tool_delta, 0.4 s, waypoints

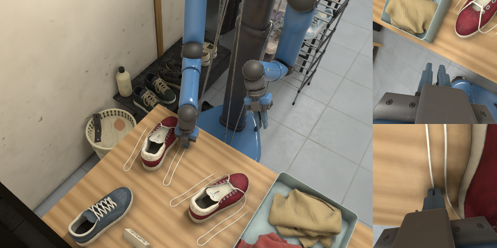R 21 1227 779, 0 100 0, -95 0 30, 3. L 315 1016 740, 26 82 -51, -84 45 30, 14. Base. Camera 2039, 1 81 59, 100 -2 0

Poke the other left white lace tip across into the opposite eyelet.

R494510367503515504497 L500500500 B500500500
